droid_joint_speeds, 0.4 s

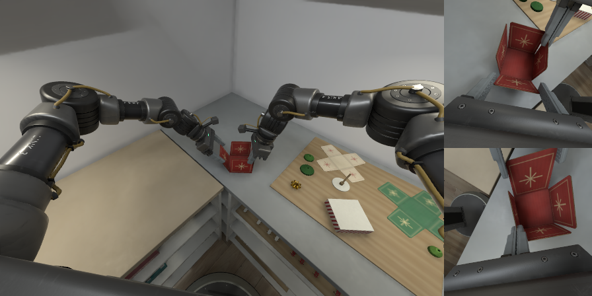R joints 95 10 -109 78 -60 15 -115, 575 -41 889, -4 25 -97, 99 11 -1, 0. L joints 90 28 -115 83 -26 20 -110, 611 82 881, 8 -66 -75, -99 -11 0, 89. Torso joints 724. Base. Camera 129 11 1420, 68 10 -73, 14 -99 0

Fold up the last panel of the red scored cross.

[0.00, 0.01, 0.00, 0.01, 0.00, -0.01, 0.00, 1.00, -0.05, 0.08, -0.02, 0.01, 0.03, 0.01, -0.06, 0.02, 0.000, 0.000, 0.000, 0.000]
